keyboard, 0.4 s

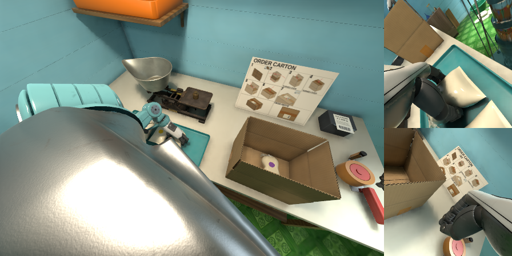R 562 401 70, 0 100 0, -4 0 100, 0, tips 13 39 123, 22 48 125, 4 50 125. L -82 618 332, 1 100 3, -93 0 38, 55, tips 15 -14 125, 21 -83 126, 4 -86 125. Base. Head 49 56. Camera 641, 0 83 56, 100 0 0

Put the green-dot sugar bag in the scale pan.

L> r20 x23 thumb 1 -4 -1 index 0 4 0 middle 0 6 0
